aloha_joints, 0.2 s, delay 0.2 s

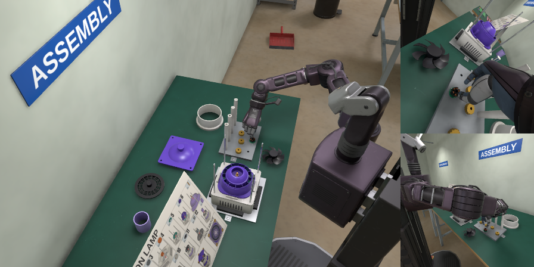R joints 89 51 -112 88 131 -60 -88, 455 -176 64, 0 0 -100, -29 96 0, 11, tips 13 23 104, 13 57 106, 5 36 63, -8 34 56, -18 33 50. Torso joints 644. Base. Camera -56 643 1124, 48 -47 -74, -73 -68 -3
[1.556, 0.894, -1.950, 1.539, 2.283, -1.050, -1.543, 0.14, 0.013, 0.023, 0.104, 0.013, 0.057, 0.106, 0.005, 0.036, 0.063, -0.008, 0.034, 0.056, -0.018, 0.033, 0.050, 0.644, 0.000, 0.000, 0.000]

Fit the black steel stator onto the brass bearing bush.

[1.491, 0.873, -1.939, 1.493, 2.275, -1.024, -1.583, 0.14, 0.013, 0.023, 0.104, 0.013, 0.056, 0.106, 0.005, 0.037, 0.063, -0.008, 0.034, 0.056, -0.018, 0.033, 0.050, 0.644, 0.000, 0.000, 0.000]
